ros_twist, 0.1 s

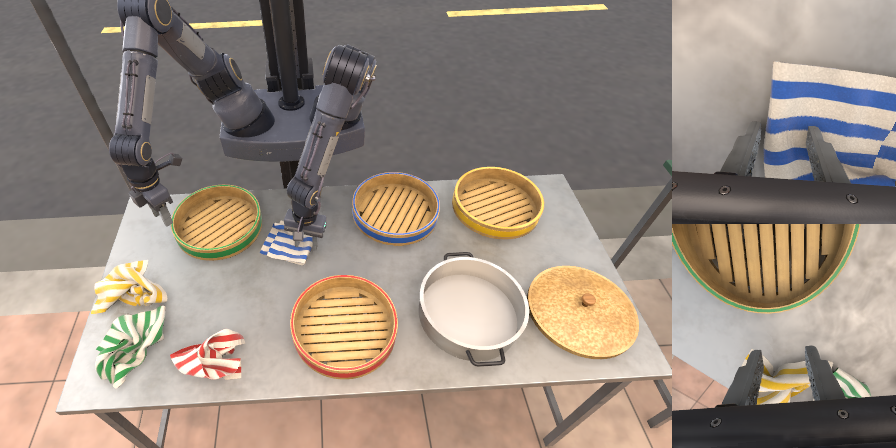R 468 -346 931, 0 0 -100, 74 68 0, 40. L 462 18 758, -1 -5 -100, -32 -95 5, 44. Base. Camera 1286 64 1796, -65 4 -76, 8 100 -2

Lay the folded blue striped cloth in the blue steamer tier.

right_twist: {linear: {x: 0.000, y: 0.000, z: 0.000}, angular: {x: 0.00, y: 0.00, z: 0.00}}
right_gripper: {position: 0.040}
left_twist: {linear: {x: -0.001, y: -0.001, z: -0.014}, angular: {x: 0.00, y: 0.00, z: 0.00}}
left_gripper: {position: 0.044}
cmd_vel: {linear: {x: 0.000, y: 0.000}, angular: {z: 0.00}}
